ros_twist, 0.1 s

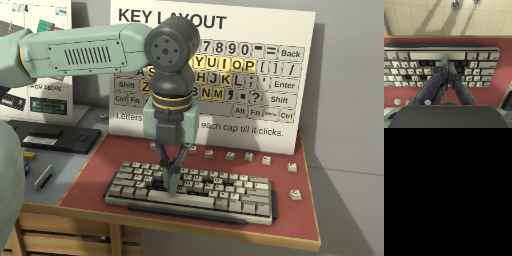R 458 -318 49, 0 0 -100, 21 98 0, 0. Camera -89 -306 474, 86 -7 -50, -6 -100 4

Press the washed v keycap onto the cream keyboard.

twist: {linear: {x: 0.000, y: 0.000, z: 0.000}, angular: {x: 0.00, y: 0.00, z: 0.00}}
gripper: {position: 0.000}
